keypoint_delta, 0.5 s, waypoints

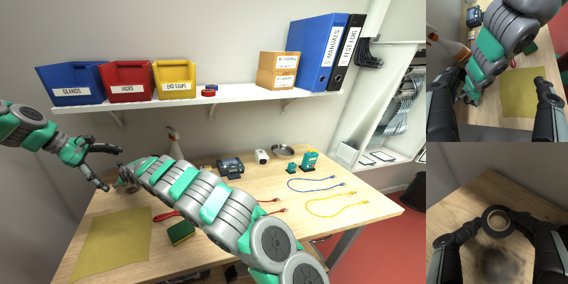R -459 602 665, -55 65 53, 61 -13 78, 48, tips 0 -34 145, 12 26 146, -12 38 147. L -343 354 450, 52 79 33, 14 30 -94, 126, tips 0 75 145, 12 -74 147, -12 -74 147. Camera 637, 0 49 87, 100 0 0

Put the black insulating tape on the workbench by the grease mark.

R500507502509496514490500489t500509498i500500499m500486498 L499500500501501499501501499
